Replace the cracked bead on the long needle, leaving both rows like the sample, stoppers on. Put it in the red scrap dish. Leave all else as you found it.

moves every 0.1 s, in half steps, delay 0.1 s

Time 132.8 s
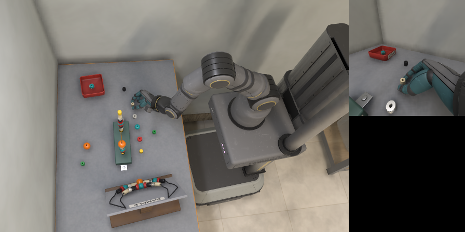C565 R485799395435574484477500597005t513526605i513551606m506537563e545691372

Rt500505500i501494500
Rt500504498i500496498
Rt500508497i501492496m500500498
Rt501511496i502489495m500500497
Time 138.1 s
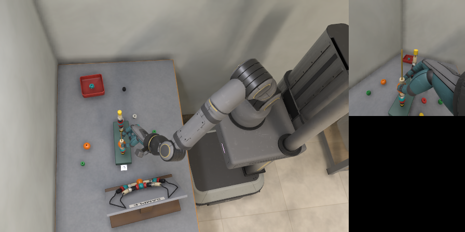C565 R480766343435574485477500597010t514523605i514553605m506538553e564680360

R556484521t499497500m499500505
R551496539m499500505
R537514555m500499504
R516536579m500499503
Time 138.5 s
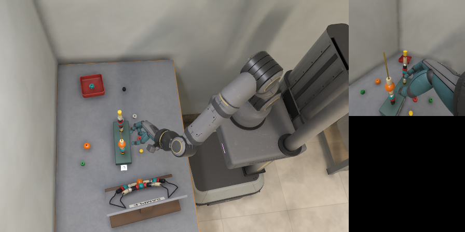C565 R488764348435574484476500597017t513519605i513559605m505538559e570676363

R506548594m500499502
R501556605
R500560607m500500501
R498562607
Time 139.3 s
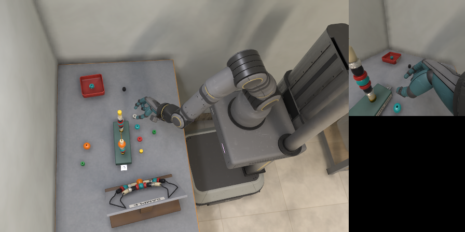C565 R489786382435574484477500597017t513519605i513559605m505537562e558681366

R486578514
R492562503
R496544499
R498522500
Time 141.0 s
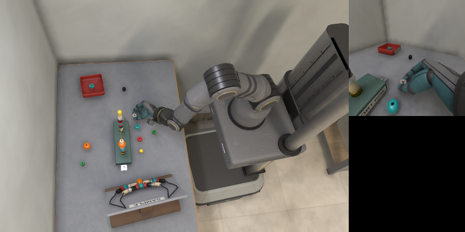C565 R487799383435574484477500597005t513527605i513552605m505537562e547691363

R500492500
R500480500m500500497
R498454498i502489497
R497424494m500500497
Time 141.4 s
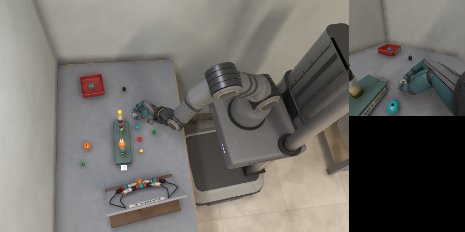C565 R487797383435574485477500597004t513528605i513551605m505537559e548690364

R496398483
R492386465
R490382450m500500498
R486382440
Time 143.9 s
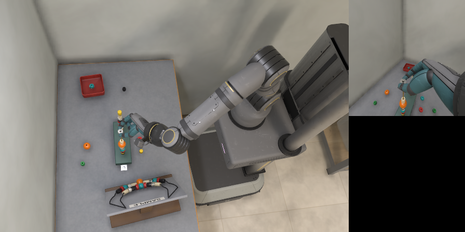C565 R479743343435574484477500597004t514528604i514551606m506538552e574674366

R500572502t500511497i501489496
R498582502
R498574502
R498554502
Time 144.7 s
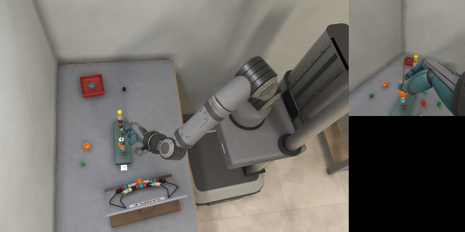C565 R479761343435574485477500597004t514527604i513551605m506538552e567678361

R500502502t500509498i501492498
Rt500503499i500497499
Rt500499500i500501500
Rt500499500i500501500
Rt500498500i500502500
Rt500498500i500502500
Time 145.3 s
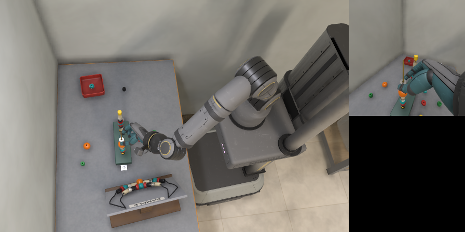C565 R479761343435574485477500597007t514526605i513553606m506538552e567678361

R510496503t500494500i500506500m500500501
R523492507t500492500i500508500m500500502
R547486514m500498506
R559488524m500499507
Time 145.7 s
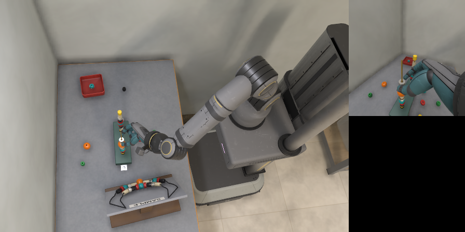C565 R480760343435574484477500597014t513521605i513557606m506538553e568678361

R553508539m500499506
R537534555m500500505
R521562573
R513580584t499500500
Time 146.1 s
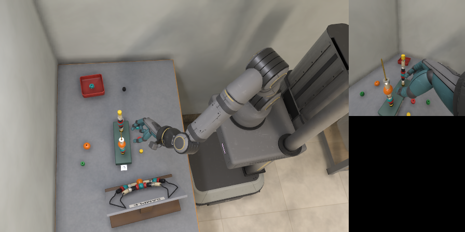C565 R490761349435574484476500597019t513517605i513561606m506536560e573674365

R512590592
R511594590
R506596577e443536471
R500598561
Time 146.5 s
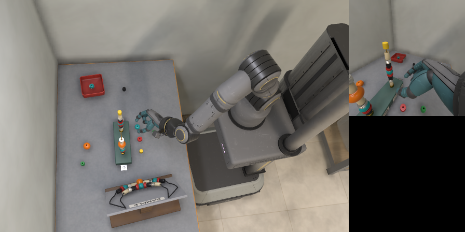C565 R492778366435574484476500597019t513517605i513561606m506536562e565678363

R493596535
R490588517
R492568503
R496548499
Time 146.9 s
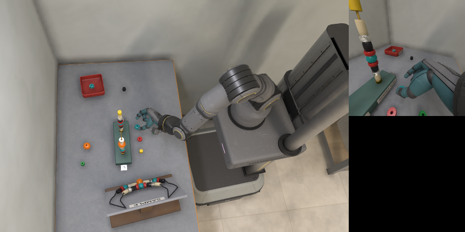C565 R491793372435574485477500597019t512517605i513561606m506536562e556686358

R498524500
hold
hold
hold
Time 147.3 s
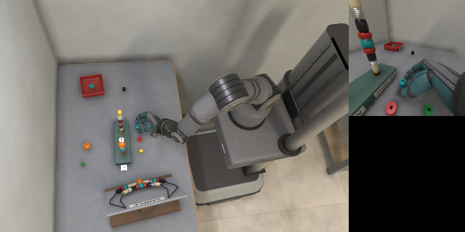C565 R491799372435574485477500597019t512517605i513561606m506536562e552691355

Rt500504500i500497500
Rt500506500i500494500
R500500500
Rt500506500i500494500
Rt500505500i500494500
Rt500505500i500494500
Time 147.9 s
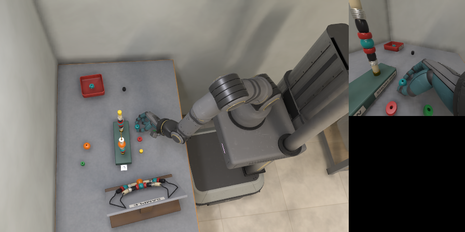C565 R491799372435574485477500597011t513523605i513556606m506536562e552691355

Rt500501500i500497500
Rt501505498i501495498
Rt501509497i502491497m500500498
Rt501512496i502489496m500500497
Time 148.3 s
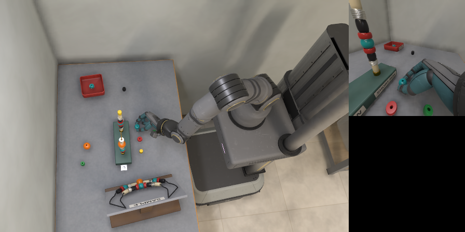C565 R491799372435574485477500597008t513524605i513553606m506536562e552691355

R500498502
R500486502m500500497
R498470502m500500497
R498442498
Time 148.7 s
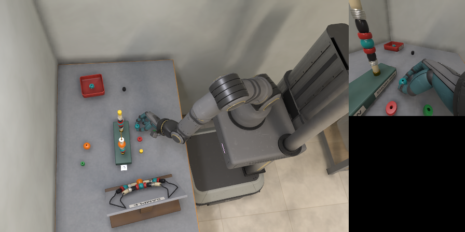C565 R491798372435574485477500597006t513525604i513552605m506536559e553690356

R497418494
R494394485m500500497
R489382476
R484378468
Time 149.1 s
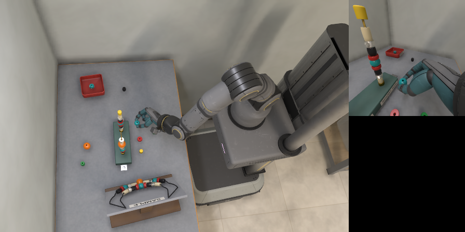C565 R490783370435574484477500597006t513525604i513552605m506537556e564679362

R483378461t501511497m500500498
R481378459
R483378459
R483380459m500501499
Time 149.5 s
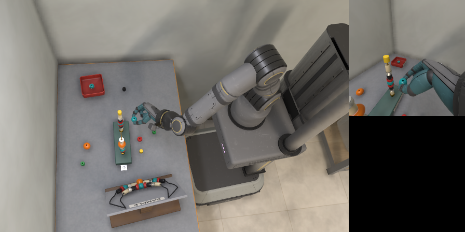C565 R488764364435574484477500597006t513525604i513552605m506537554e574673368

R481382457
R477392447
R470408436
R467442427
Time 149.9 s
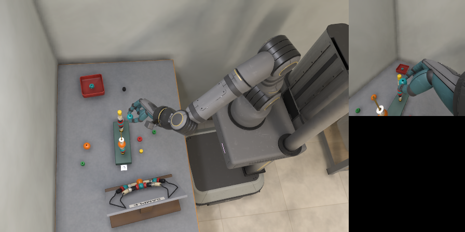C565 R484742355435574484477500597007t513525604i513552605m506538553e581671373

R469474429
R476502449
R486516470
R493516489
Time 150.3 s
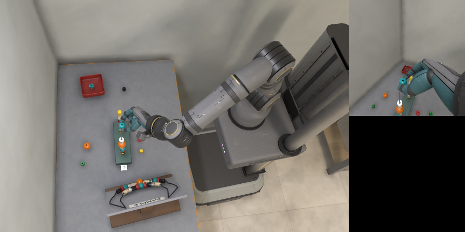C565 R479737344435575485477500597007t513525604i513552605m506538553e576673367

hold
hold
hold
R500510502
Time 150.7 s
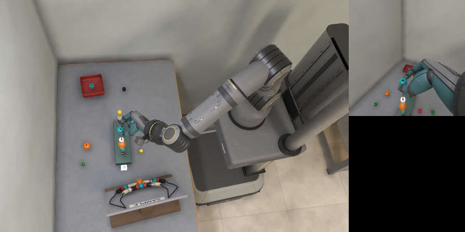C565 R479739343435574485477500597007t513525604i513552605m506538553e575673367

R500518502
R500524502
R500524502
R500532502
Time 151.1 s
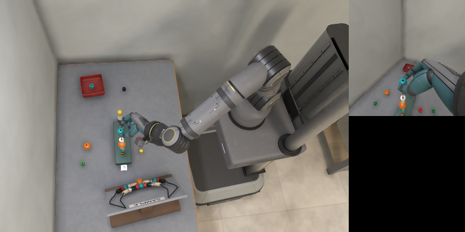C565 R479742343435574484477500597007t513525604i513552605m506538553e574673366

R500544502
R498562500
R498570500
R500562502
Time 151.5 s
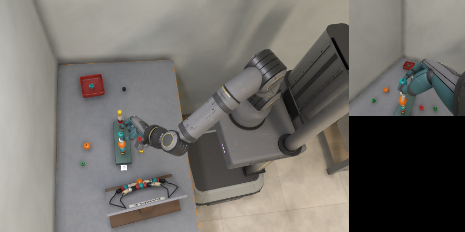C565 R479750343435574485477500597007t513525604i513552605m506538553e572675364

R500544502
R500524502
hold
hold
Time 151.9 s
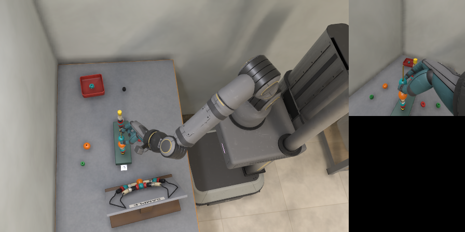C565 R479758343435574485477500597007t513525604i513552605m506538553e568677361

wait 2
Rt501506499i500496499
Rt500493502i499510502m500500502
Rt500478502i499526501m500499503
Rt499470500i499532499m500498507
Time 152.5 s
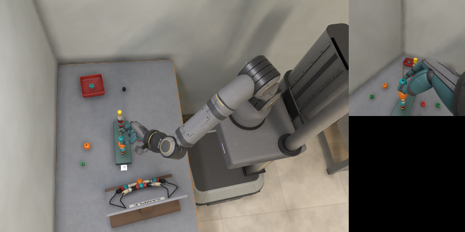C565 R479758343435574484477500597011t513523605i513556606m506537554e568677361

Rt500470497i501525497m499499507
Ri501515497m500500506
Ri501507498m500501504
hold
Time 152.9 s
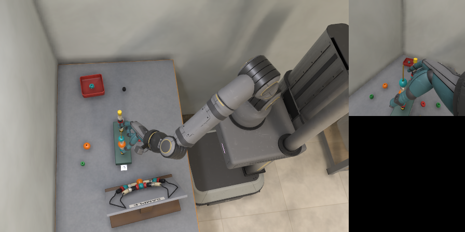C565 R479758343435574485477500597057t513492604i513587604m505536561e568677361

hold
R510496503t500508500i500496501
R521492507t500512497i500491499
R543486514t500516490i500488493
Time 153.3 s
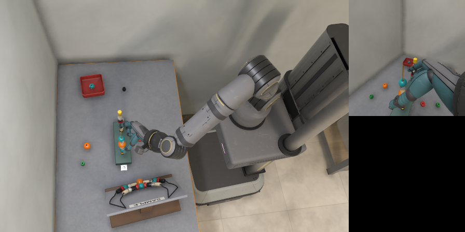C565 R480757343435574485477500597051t513496603i513584606m506537563e569677362

R556486519500500498500t500514487i500490490
R552502523503494490500t500511490i500490487
R537524525509490481500t500511494i500490491
R518548529512486471500t500505498i500489495
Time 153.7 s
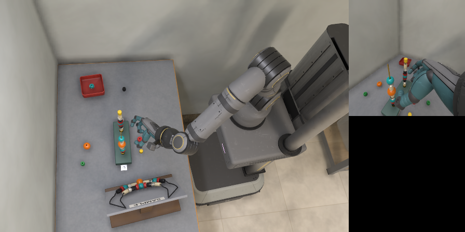C565 R489757347439577484474499597028t513512591i513568593m506537563e575673366

R508562531512484467500t500505499i500497498
R502568533515482466500t501503500i501496500
R502572533515480464500t500501500i500499500m500500499
R500572532515480464500t500499500m499500500
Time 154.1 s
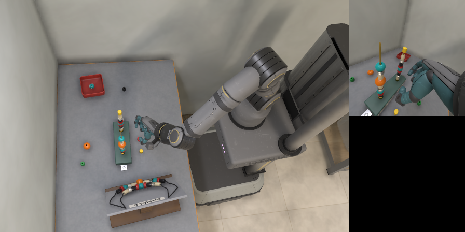C565 R491769352457589486463497593020t514517591i514563591m506537562e571675365

R500572532513482463500t500498500i500499500
R500572530513482465500t500501499i500496499m500500499
R501572526512482467500t500499500i500499500m501500500e456528482
R501578522512484473500t500503500i500497500m500500499
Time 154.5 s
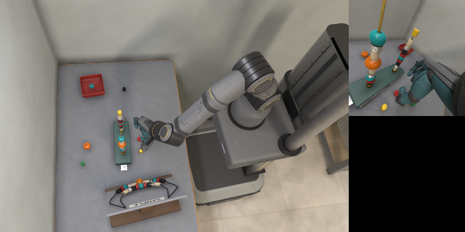C565 R492781357476597489454499589020t513516590i514561591m505537562e565678364

R498582516509490481500t500501501i500501501m500500501
R499584510t500501500
R498578504501498496500
R500562502
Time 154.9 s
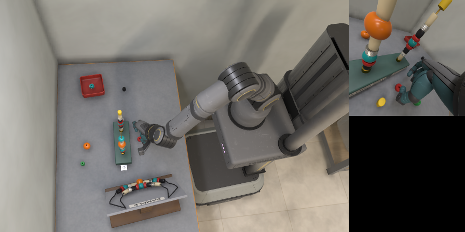C565 R492797359488599493449500586019t513517591i514561592m505537563e555686358

R500542500
R500522500
R500508500500500500500
hold
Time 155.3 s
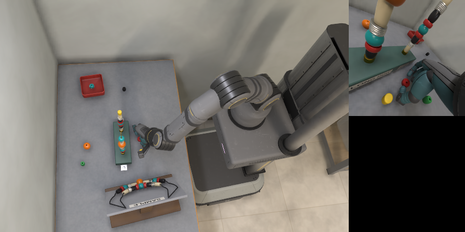C565 R492803359488599493449500586019t513517590i514561592m505537563e552690356

hold
R502500500
R504500499
hold
R502498498
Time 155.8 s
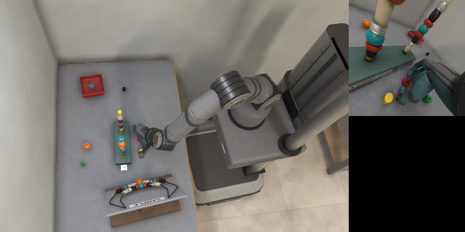C565 R493803359488599493448500586019t513517590i514561592m505537563e552690356

hold
hold
Rt501505500i500495500
R500500502
Ri501495500
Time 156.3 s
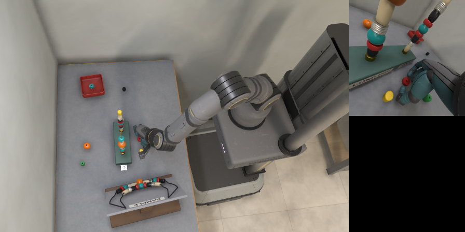C565 R493803359488599493448500586016t514519590i514559592m505537563e553690356

Ri501495500
Rt500502500i500495500
Ri500495500
Rt500503500i500495500
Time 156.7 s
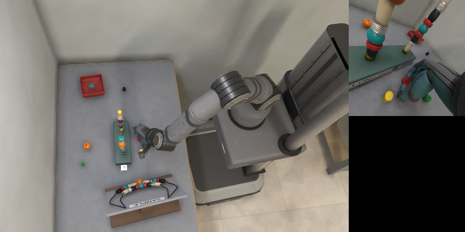C565 R493803359488599493448500586010t514522590i515554592m505537563e553690356

Rt500499499i500499499
Rt501502499i501497498m500500498
Rt501504498i501495497m500500497
R500492502t501506498
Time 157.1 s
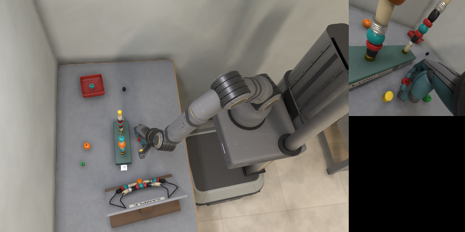C565 R493803359488599493448500586009t514523590i515551591m505537562e553690356

R500480502t500506498i501494498m500500497
R500456500t500506498m500500497
R500426498i501493497
R499398494500504500500m500500497
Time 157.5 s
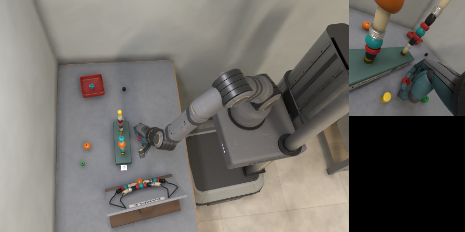C565 R493800359488599493448500586007t514524590i515551592m505537559e554688357

R495380491500512500500
R494374485500518500500
R492372481500522500500m500500498
R493370477500522498500
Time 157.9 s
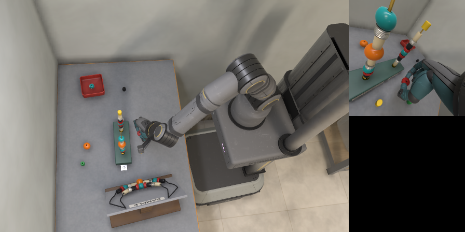C565 R492778357487599493455500589007t514524591i515551592m505537556e564678366

R491370477500524498500
R491370477500522498500m500501498
R491374479500522500500
R485390474500520500500
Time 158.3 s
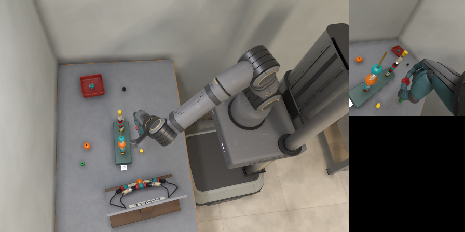C565 R491758353487599495466500594007t514524591i515551592m505537554e568675368

R476416467500516500500
R469450462500512500500
R468480466
R475498475
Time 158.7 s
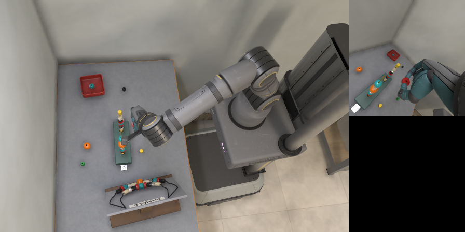C565 R487741347487599496477500597008t514524591i515551592m505538553e565677365

hold
hold
hold
hold
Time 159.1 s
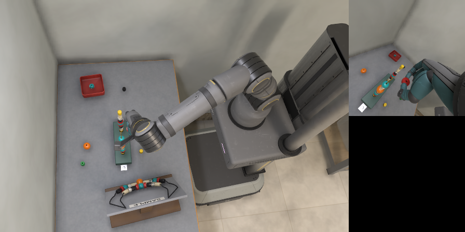C565 R485741344486599497477500597008t514524591i515551592m505538553e564679364

R492500501
R484500498e492510487
R471500494
R465500491
R469504492
